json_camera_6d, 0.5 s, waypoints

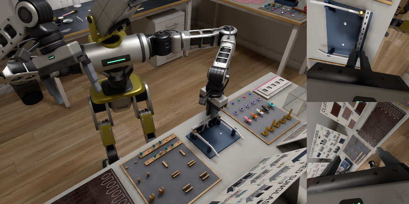R -198 -22 593, 35 87 34, -92 25 30, 110. L 249 54 989, 5 74 67, -57 -53 63, 14. Base. Camera 799, -5 -75 -66
{"right": {"position": [-0.198, -0.022, 0.593], "rotation": [-0.176, 0.423, -0.889, -0.920, 0.251, 0.301], "gripper": 0.110}, "left": {"position": [0.249, 0.054, 0.989], "rotation": [-0.822, 0.412, -0.393, -0.567, -0.528, 0.632], "gripper": 0.014}, "base": [0.000, 0.000, 0.000]}

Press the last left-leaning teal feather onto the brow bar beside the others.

{"right": {"position": [-0.198, -0.023, 0.593], "rotation": [-0.176, 0.422, -0.889, -0.920, 0.252, 0.302], "gripper": 0.110}, "left": {"position": [0.248, 0.045, 0.981], "rotation": [-0.823, 0.409, -0.394, -0.566, -0.527, 0.634], "gripper": 0.014}, "base": [0.000, 0.000, 0.000]}
